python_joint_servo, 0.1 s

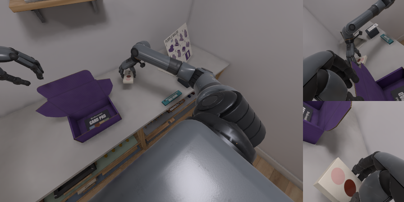R joints 34 55 -26 92 79 -63 -33, 643 -271 923, 10 -3 -99, 57 82 4, 61, tips 20 10 126, 27 88 126, 6 87 126, -17 98 121. L joints 57 43 -14 95 96 -97 -31, 582 116 1161, 2 -13 -99, -8 99 -13, 26, tips 17 -25 123, 25 -68 124, 6 -68 125, -15 -69 121. Torso joints 662. Base. Head -39 55. Camera 107 -45 1406, 45 -36 -82, -63 -78 0
right.servo_j([0.585, 0.968, -0.460, 1.608, 1.377, -1.096, -0.573])
right.gripper.move(0.061)
right.move_thumb(0.020, 0.010, 0.126)
right.move_index(0.027, 0.088, 0.126)
right.move_middle(0.006, 0.087, 0.126)
right.move_ring(-0.017, 0.098, 0.121)
left.servo_j([1.001, 0.744, -0.248, 1.655, 1.681, -1.690, -0.537])
left.gripper.move(0.026)
left.move_thumb(0.017, -0.025, 0.123)
left.move_index(0.025, -0.068, 0.124)
left.move_middle(0.006, -0.068, 0.125)
left.move_ring(-0.015, -0.069, 0.121)
torso.move(0.662)
base.move(0.000, 0.000, 0.000)
head.move(-0.676, 0.959)

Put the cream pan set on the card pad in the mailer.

right.servo_j([0.602, 0.954, -0.471, 1.599, 1.371, -1.101, -0.572])
right.gripper.move(0.046)
right.move_thumb(0.023, 0.040, 0.122)
right.move_index(0.026, 0.071, 0.125)
right.move_middle(0.006, 0.077, 0.126)
right.move_ring(-0.018, 0.098, 0.121)
left.servo_j([0.993, 0.751, -0.242, 1.660, 1.684, -1.691, -0.538])
left.gripper.move(0.027)
left.move_thumb(0.017, -0.026, 0.123)
left.move_ring(-0.014, -0.069, 0.121)
base.move(0.000, 0.000, -0.004)
